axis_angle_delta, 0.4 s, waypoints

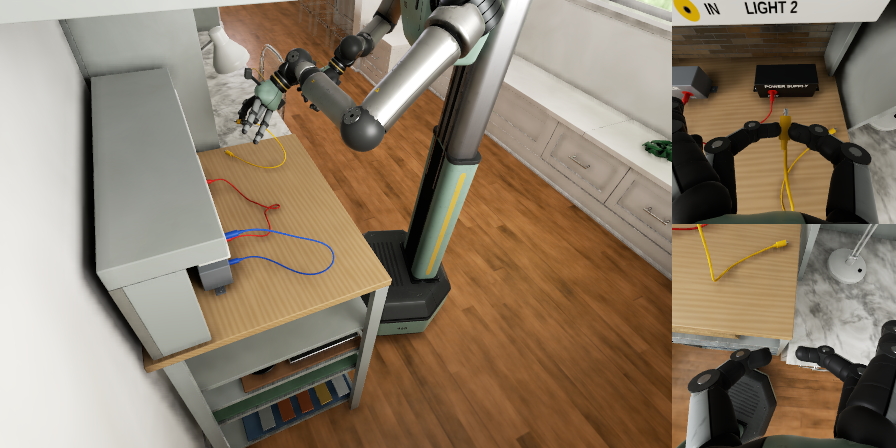R 410 -118 120, 63 20 -75, 45 -88 14, 24, tips 0 -22 129, 23 102 129, 0 20 130, -23 103 129. L 614 106 189, 74 25 -63, 26 -96 -7, 6, tips 0 14 129, 23 -103 128, 0 -10 131, -23 -100 131. Base. Camera 473 1108 783, -11 -69 -71, -99 11 5

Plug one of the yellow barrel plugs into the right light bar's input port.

right position: -0.1 0.1 0.0; rotation: -0.74 -0.67 -0.02 0.1; gripper: 2.4; thumb: 0.0 0.0 0.0; index: 0.0 0.0 0.0; middle: 0.0 0.0 0.0; ring: 0.0 0.0 0.0
left position: 1.7 11.3 3.0; rotation: 0.47 0.80 0.37 14.8; gripper: 0.0; thumb: 0.0 -1.9 -1.4; index: 0.0 0.0 0.0; middle: 0.0 2.8 -2.4; ring: 0.0 0.0 0.0
base: 0.0 0.0 0.0
